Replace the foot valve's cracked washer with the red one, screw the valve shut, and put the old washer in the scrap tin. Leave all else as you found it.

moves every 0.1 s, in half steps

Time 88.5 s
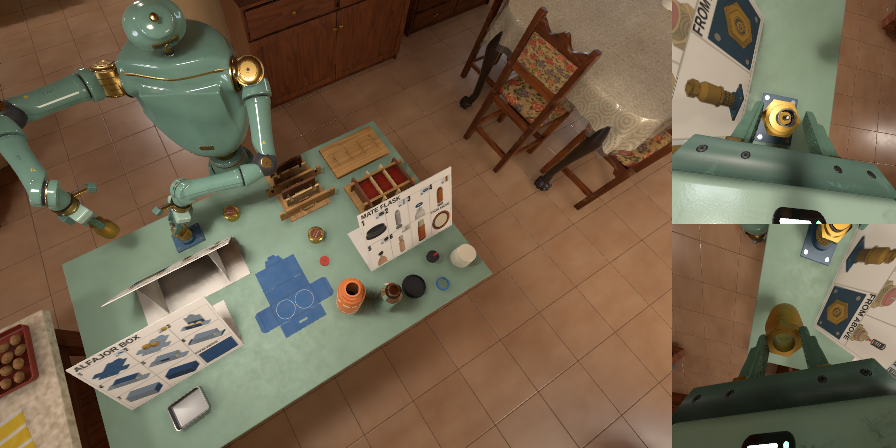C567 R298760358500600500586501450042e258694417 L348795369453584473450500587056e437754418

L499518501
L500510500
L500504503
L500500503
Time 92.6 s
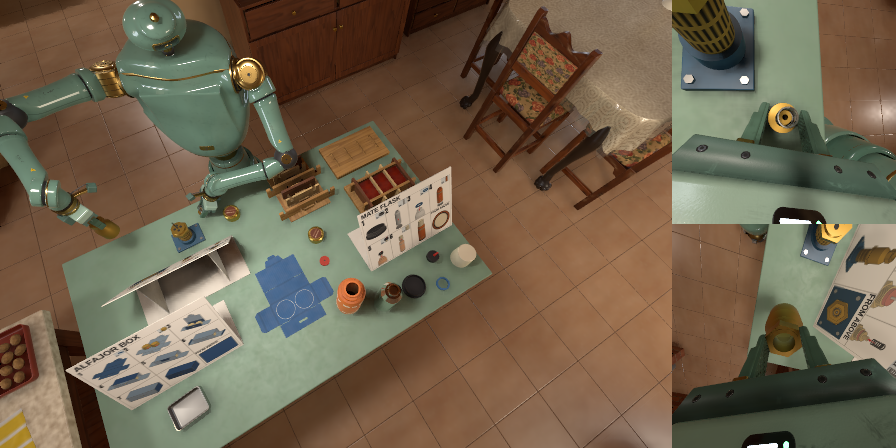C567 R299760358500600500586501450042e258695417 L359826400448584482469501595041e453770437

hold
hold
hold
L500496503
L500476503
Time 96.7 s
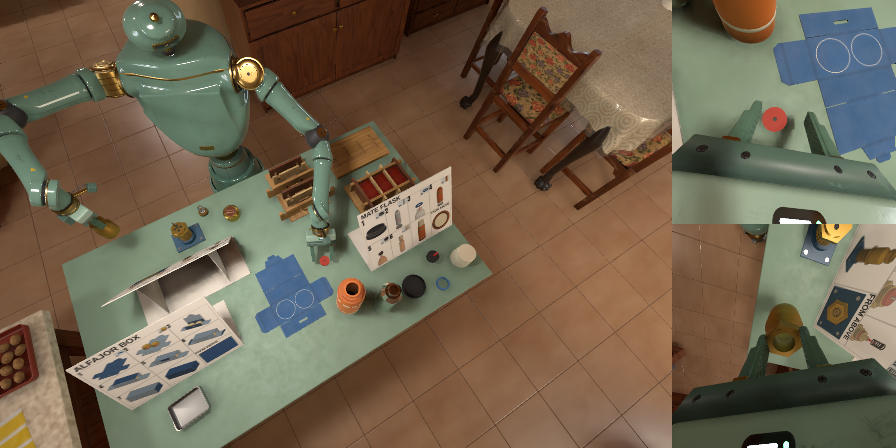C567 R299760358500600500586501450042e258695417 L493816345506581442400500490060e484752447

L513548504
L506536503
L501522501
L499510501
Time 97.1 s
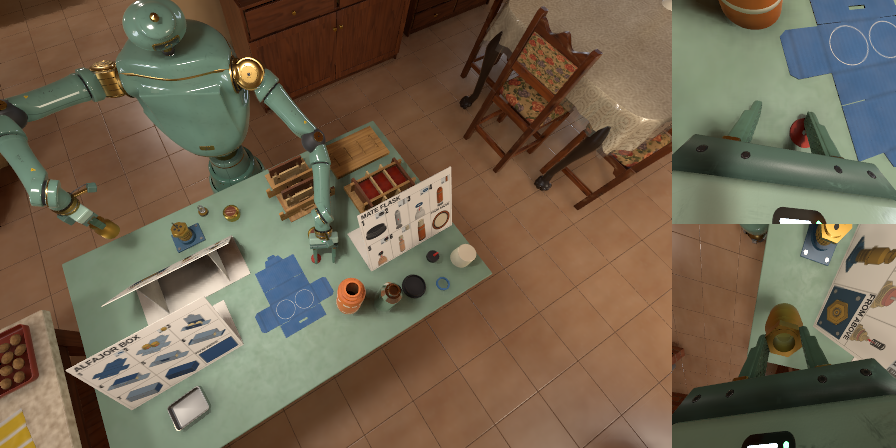C567 R299760358500600500586501450042e258695417 L494823345505581442400500491060e481755445

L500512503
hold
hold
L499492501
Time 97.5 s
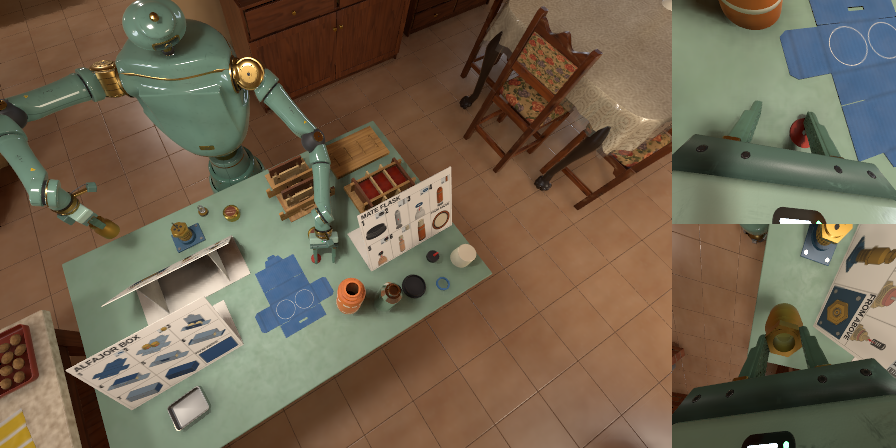C567 R298760358500600500586500450042e258695417 L494823345505580441400499491060e481756445

L492476503
L468472508
L447484516500500500500
L454506515
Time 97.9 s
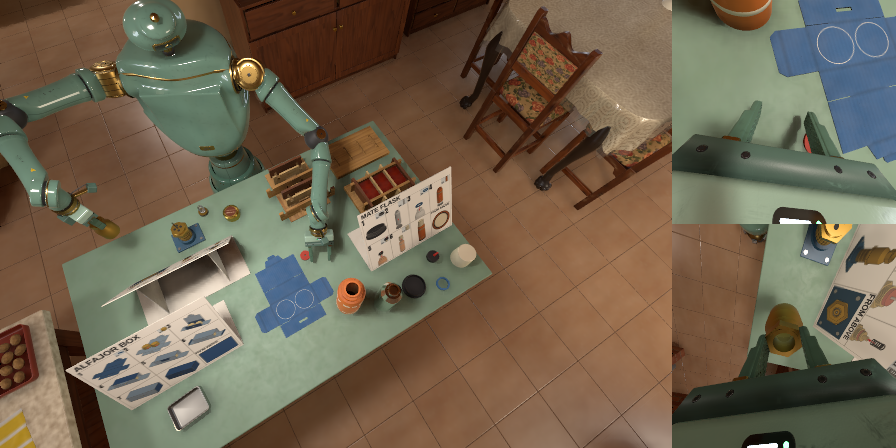C567 R299760358499600500586501450042e258695417 L490820346506581442400500490060e484754448

L476522508
R500498500 L492526503
L499518501
L499510501
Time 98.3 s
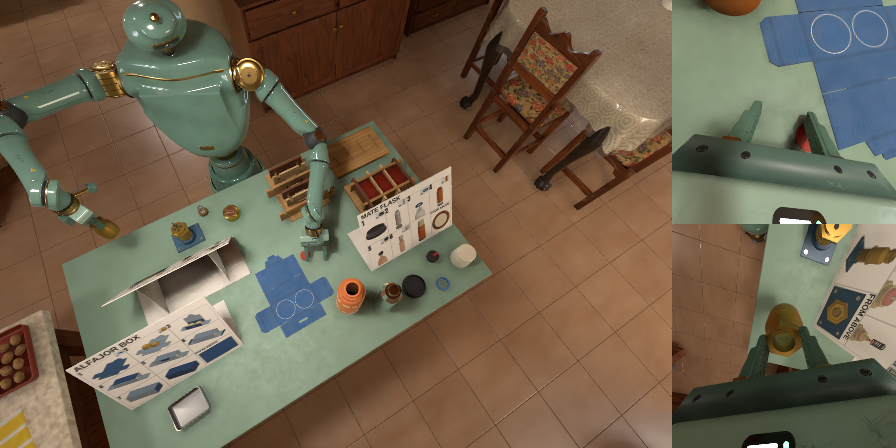C567 R298760358500600500586501450042e258695417 L486823347506581441400500490060e482756449

hold
hold
L497490503
L489474506
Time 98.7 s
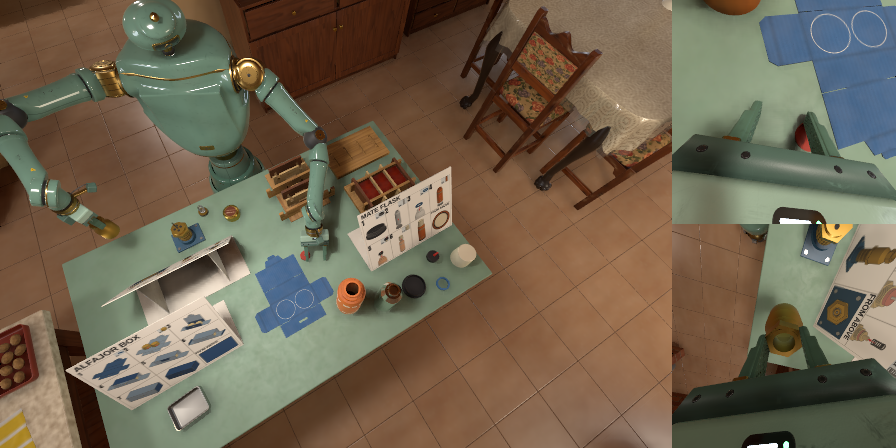C567 R298760358500600500586501450042e258695417 L485823348505581441400499490060e483756449

L464470510
L440484518
L444506516
L466522510
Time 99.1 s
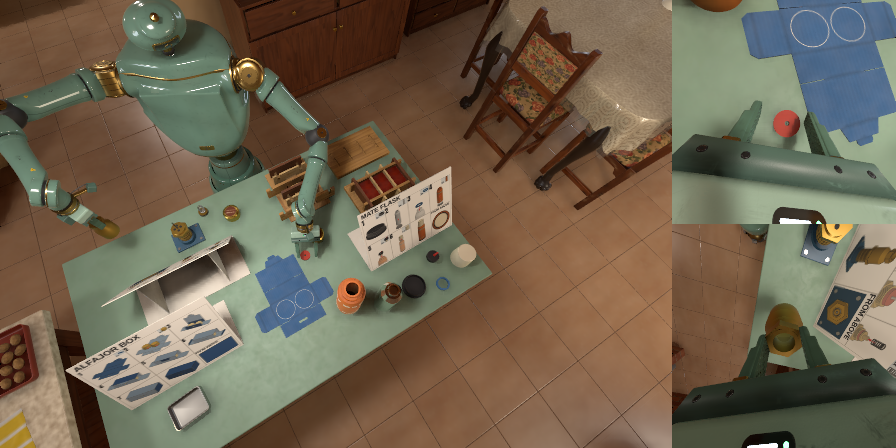C567 R298760358500600500586501450042e258695417 L476820350506581441401500490060e484757451

L487526505
L499520501
L500510503
L500504503
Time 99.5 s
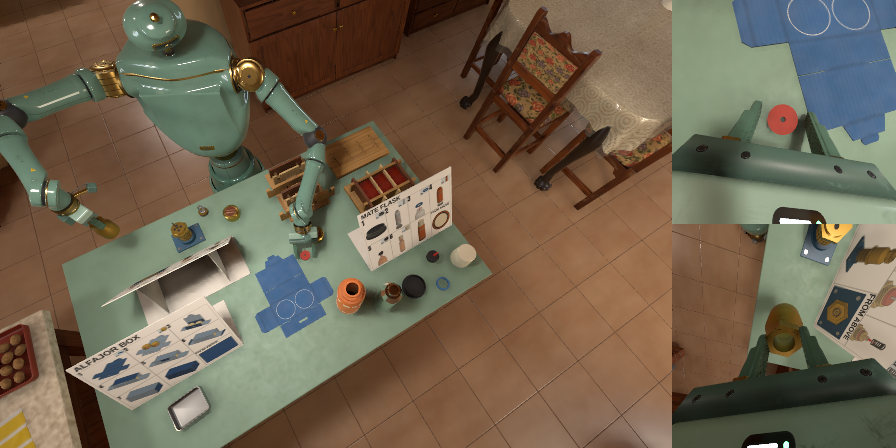C567 R298760358499600500586501450042e258695417 L474824351506581442400500490060e482759451

hold
L500500500
hold
hold
L500498500500500500476
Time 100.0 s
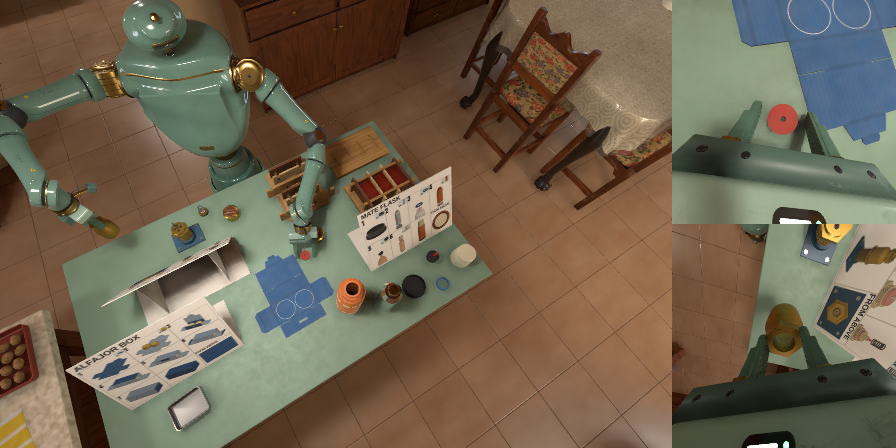C567 R298760358500600500586501450042e258695417 L474825351506581442400500490060e482759451

hold
hold
L500500503
L500496503
L501482501500500500494
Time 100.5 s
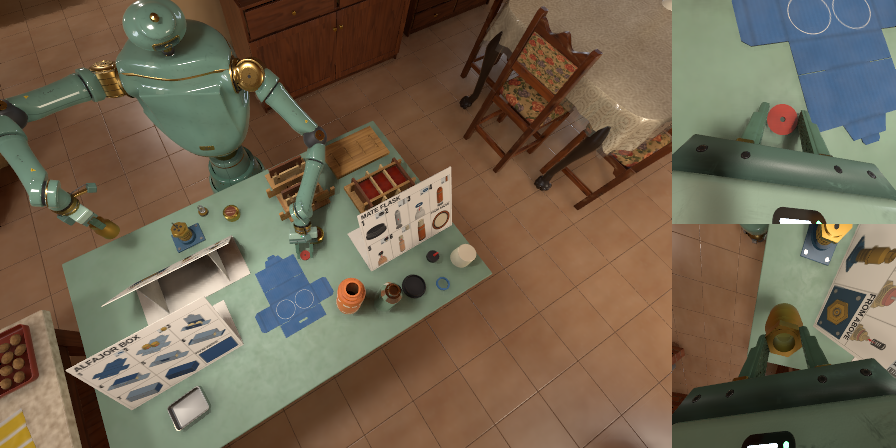C567 R298760358500600500586501450042e258695417 L474825351506581442400500490041e482759451

L500468500
L500464500
L501468501
L500478500
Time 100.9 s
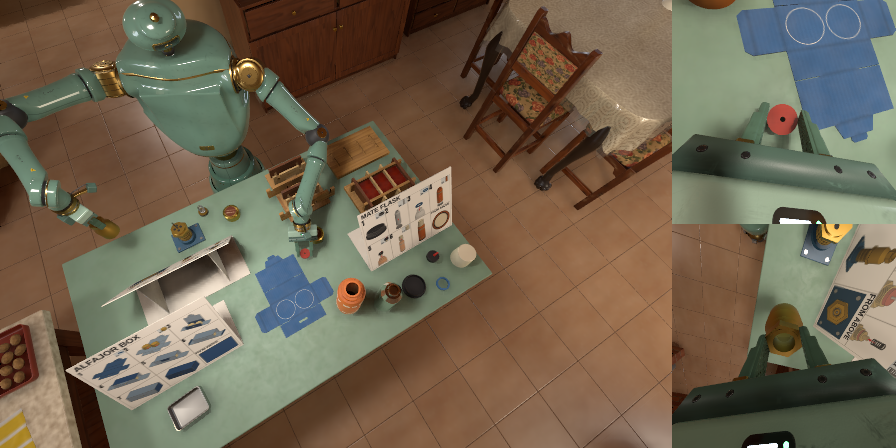C567 R298760358500600500586501450042e258695417 L474819351506581442400500490041e484756452

hold
hold
hold
L501478501
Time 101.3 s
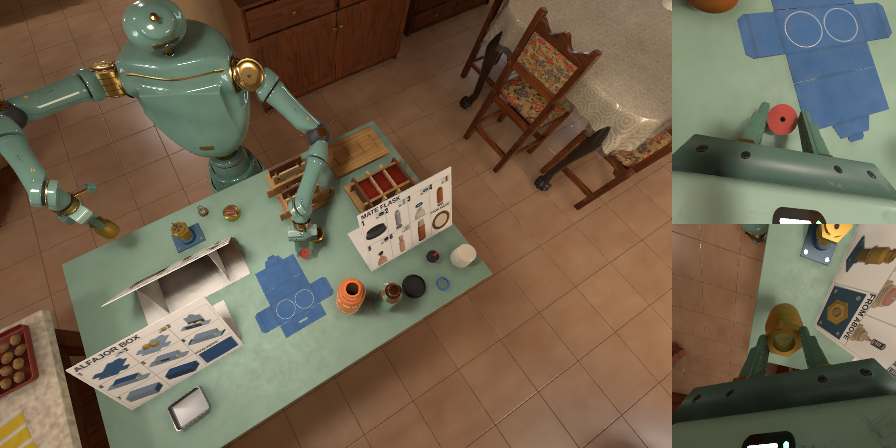C567 R298760358500600500586501450042e258695417 L474817350506581442400500490041e485756452

L499454501500502500500
L485432505503506500500
L462424509503510500500
L433436517506518500500
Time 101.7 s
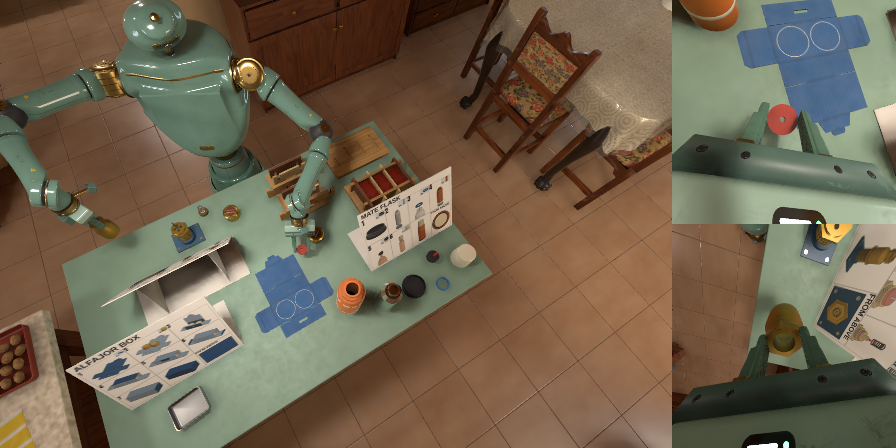C567 R298760358499600500586501450042e258695417 L471805351504582442400500494041e488750452

L406456525507528498500
L391472527508532497500
L388478527508532500500
L386480528507534501500
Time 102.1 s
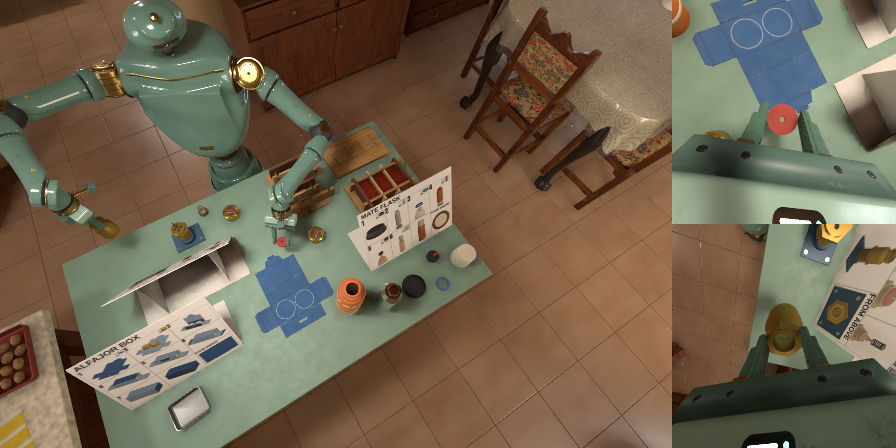C567 R298760358499600500586501450042e258695417 L450798356494584447401502514041e488748449

L386480528506534500500
L386478528504534501500
L386478528504532501500
L388478530503532503500
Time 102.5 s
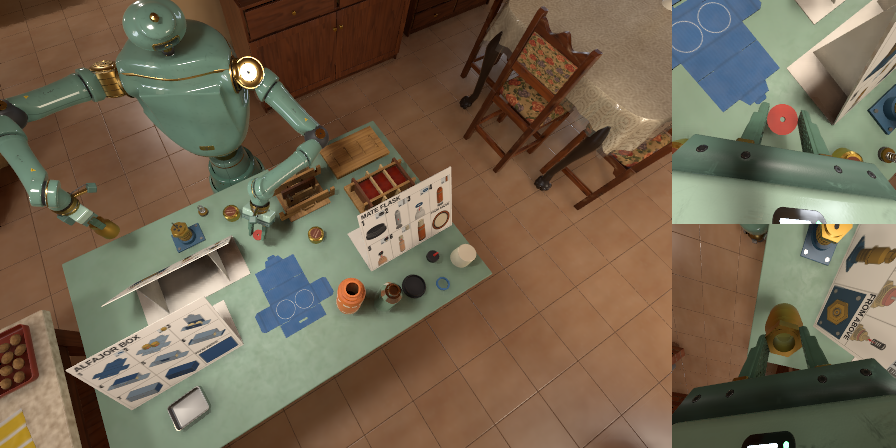C567 R298760358499600500586501450042e258695417 L426794361482586453407501537041e483749442

L389476528500534503500
L391478530500534503500
L391478530500532503500
L389476528497532503500
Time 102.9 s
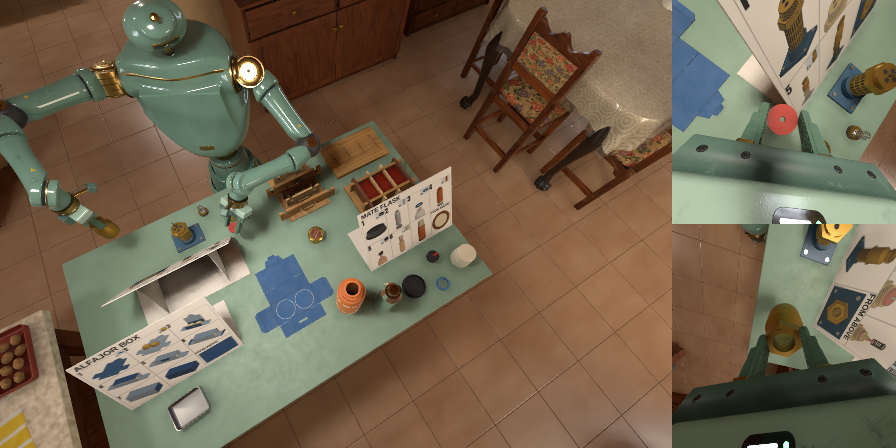C567 R298760358499600500586501450042e258695417 L403789367470586459419499558041e476750434

L389478528496532504500
L389476528495532506500
L389476528496532507500
L395476528495532506500
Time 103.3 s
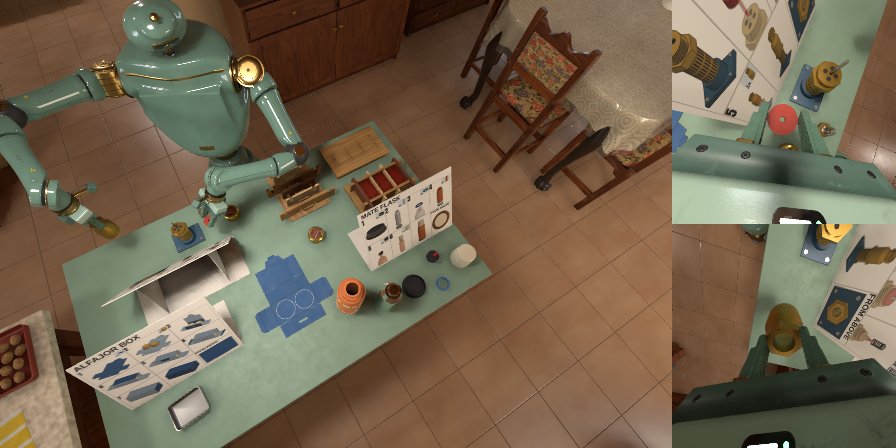C567 R298760358499600500586501450042e258695417 L380785372458584465434499576041e465751426

L402478526495528506500
L422482520495522506500
L444486516496516504500
L469492510497510503500
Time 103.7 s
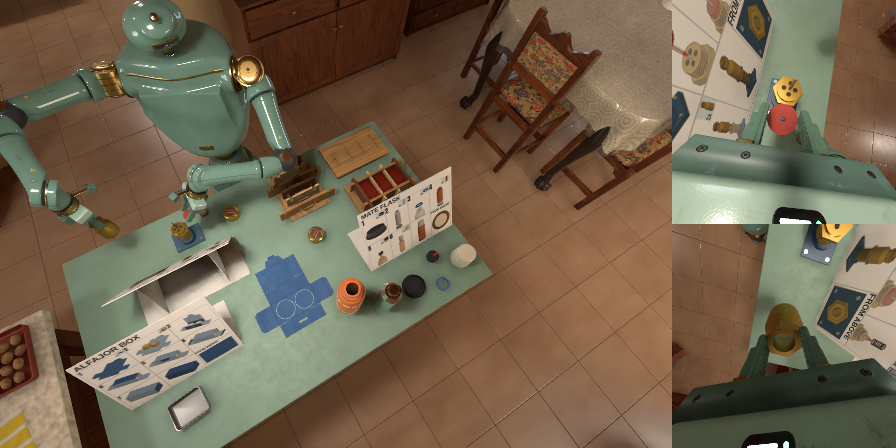C567 R298760358500600500586501450042e258695417 L362782376450581470448500586041e455751421

L487496505
hold
hold
hold
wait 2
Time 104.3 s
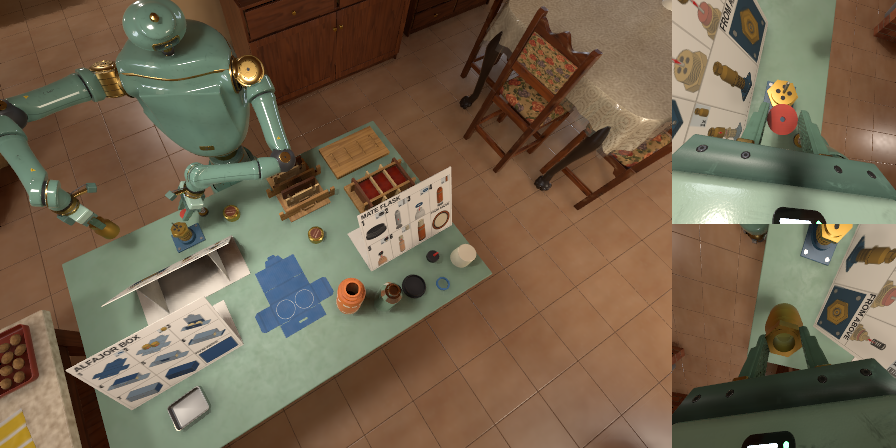C567 R298760358500600500586501450042e258695417 L361781377449581471450500587041e454751421

L484500494
L467502483
L452502475
L449502472
